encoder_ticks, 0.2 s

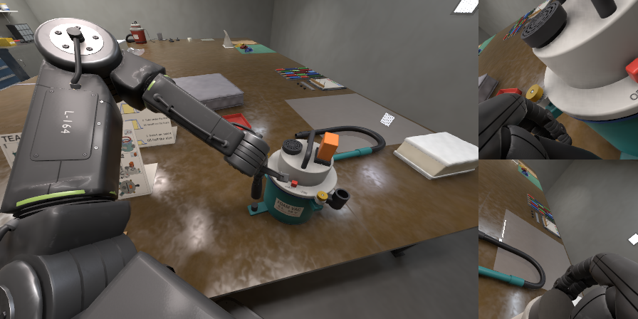R joints 122 71 -90 98 89 -69 19, 544 -344 421, 26 5 -96, 94 19 26, 36, tips 12 13 104, 20 61 105, 5 62 105, -9 36 47, -18 35 42. L joints 131 39 -129 137 65 -68 108, 434 133 194, 0 1 -100, -99 -13 0, 18, tips 13 -22 104, 20 -53 105, 5 -54 106, -8 -35 47, -18 -35 43. Torso joints 753. Base. Head 28 43. Camera 127 38 569, 65 34 -68, 46 -89 0
3437,2858,1030,3168,3065,1265,2260,36,12,13,104,20,61,105,5,62,105,-9,36,47,-18,35,42,3534,2491,579,3603,2784,1272,3282,18,13,-22,104,20,-53,105,5,-54,106,-8,-35,47,-18,-35,43,753,0,0,2048,2361,2537

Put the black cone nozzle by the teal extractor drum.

3438,2859,1030,3169,3065,1265,2260,21,17,52,90,17,38,97,4,42,96,-9,36,47,-18,34,43,3436,2472,546,3601,2656,1269,3359,3,15,-39,99,18,-43,102,5,-44,102,-9,-36,47,-18,-35,43,753,0,0,2048,2360,2537
